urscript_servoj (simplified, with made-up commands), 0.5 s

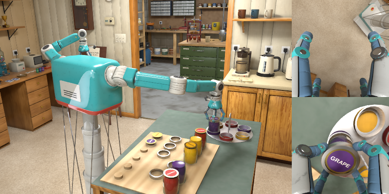R joints 43 76 -49 54 90 -79 55, 441 -660 941, 0 0 -100, 35 -94 0, 65, tips 0 -39 123, 39 0 123, 0 40 123, -39 0 123. L joints 46 92 -16 112 -73 113 -52, 345 439 1203, 0 0 -100, 0 -100 0, 126, tips 0 73 123, 73 0 123, 0 -73 123, -73 0 123. Torso joints 524. Base. Camera -1050 -1359 1645, 72 61 -33, 63 -77 -3
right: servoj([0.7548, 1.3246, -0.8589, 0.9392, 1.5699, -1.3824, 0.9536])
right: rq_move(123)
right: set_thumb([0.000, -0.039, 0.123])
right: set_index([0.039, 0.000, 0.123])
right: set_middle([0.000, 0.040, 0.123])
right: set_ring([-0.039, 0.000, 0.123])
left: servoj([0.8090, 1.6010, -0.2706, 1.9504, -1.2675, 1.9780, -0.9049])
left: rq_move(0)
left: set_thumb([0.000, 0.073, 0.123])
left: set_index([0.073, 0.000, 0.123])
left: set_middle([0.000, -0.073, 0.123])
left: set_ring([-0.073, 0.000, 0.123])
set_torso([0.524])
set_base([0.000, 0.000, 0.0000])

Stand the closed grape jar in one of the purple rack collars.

right: servoj([0.7596, 1.4361, -0.8470, 1.0763, 1.6085, -1.4372, 0.9160])
right: rq_move(94)
right: set_thumb([0.000, -0.046, 0.123])
right: set_index([0.047, 0.000, 0.123])
right: set_middle([0.000, 0.047, 0.123])
right: set_ring([-0.046, 0.000, 0.123])
left: servoj([0.8129, 1.6007, -0.2708, 1.9494, -1.2661, 1.9811, -0.9039])
set_torso([0.523])
set_base([0.000, 0.000, -0.0001])
